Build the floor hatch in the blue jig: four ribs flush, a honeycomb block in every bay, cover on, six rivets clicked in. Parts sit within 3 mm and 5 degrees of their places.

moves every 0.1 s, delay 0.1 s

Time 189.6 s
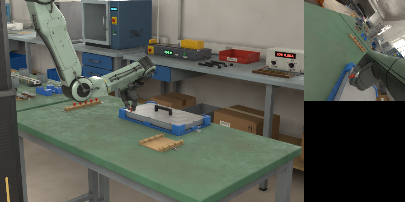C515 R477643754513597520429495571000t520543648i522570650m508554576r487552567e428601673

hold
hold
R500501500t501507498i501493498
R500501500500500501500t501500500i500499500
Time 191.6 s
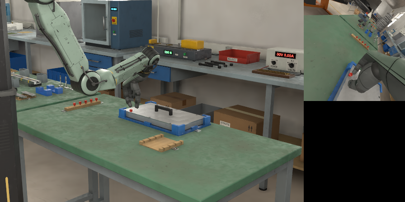C515 R481639752509599495430510571011t520535649i521577650m508552589r487548580e435596681

R500505499498500500500
R500506499
R500507500
R500508501
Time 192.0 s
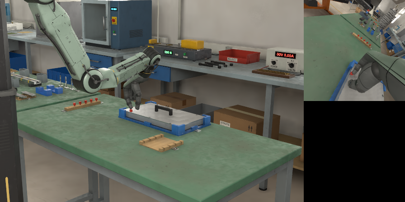C515 R481640751509599491430512570010t520535649i521577650m508552590r487548580e437595683

R500511500
R501513499
R502514498i499505502
R502515498i499506502
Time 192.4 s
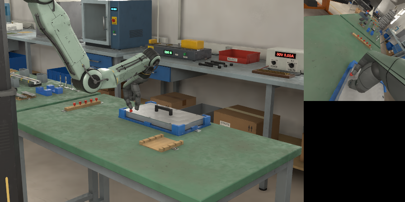C515 R480641752508599492430511570009t520535649i521573649m508552590r487548580e437595683

hold
Ri498508503
Ri498509503
Ri498510503
R503516498i498511503
Ri498512503
Ri498513503
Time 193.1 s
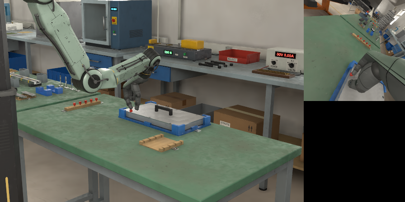C515 R480641752508599493430511570008t520535649i521573649m508552590r487548580e437594683

R502510498t499498500i497517503
R501500499t500495500i497521503
R490491506500500499500i497521502
R471483518502500498500i497518500
